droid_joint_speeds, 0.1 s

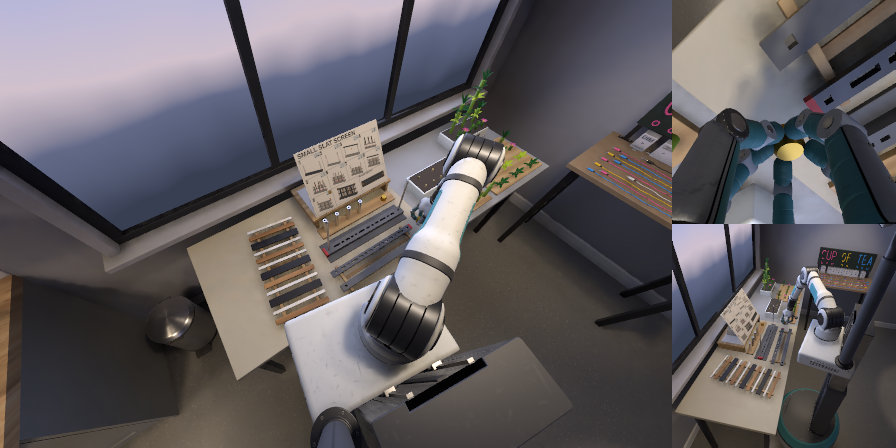R joints 54 69 79 17 32 -77, 442 -465 70, 14 7 -99, 98 15 15, 27, tips 0 -14 143, 15 -7 145, 16 20 145, -16 20 145, -14 -6 145. Torso joints 861. Base. Camera 6 154 1016, 50 -22 -83, -41 -91 0

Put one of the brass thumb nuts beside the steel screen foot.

[0.05, 0.26, -0.31, -0.03, 0.06, -0.02, 0.92, 0.000, 0.000, 0.000, 0.000, 0.000, 0.000, 0.000, 0.000, 0.000, 0.000, 0.000, 0.000, 0.011, 0.014, -0.011, 0.001, 0.000, 0.000, 0.00]
